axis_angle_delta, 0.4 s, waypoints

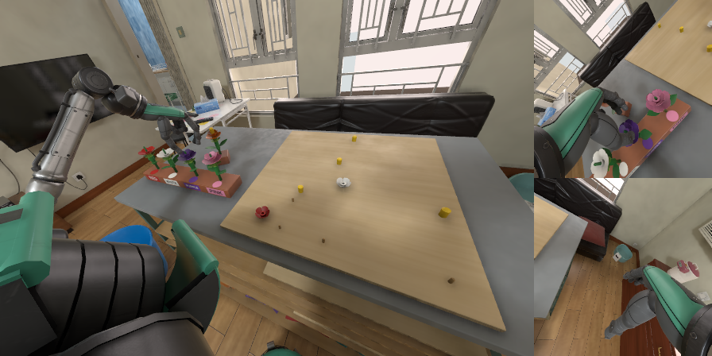R 482 -323 1135, 0 0 -100, 100 0 0, 96, tips 15 -12 123, 21 106 124, 4 106 125, -13 107 122, -28 104 102. L 311 585 1003, 3 0 -100, -100 -6 -3, 42, tips 15 -18 124, 24 -76 126, 6 -75 126, -9 -41 66, -22 -39 59. Base. Head 45 30. Camera 165 64 1216, 49 61 -62, 69 -71 -16

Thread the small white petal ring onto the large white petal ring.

right position: 0.0 0.0 0.0
left position: 8.1 -13.7 -1.1; rotation: 0.01 0.00 -1.00 16.2; gripper: 4.2; thumb: 0.0 0.0 0.0; index: 0.0 0.0 0.0; middle: 0.0 0.0 0.0; ring: 0.0 0.0 -0.1; little: 0.0 0.0 -0.1
base: 0.0 0.0 0.0
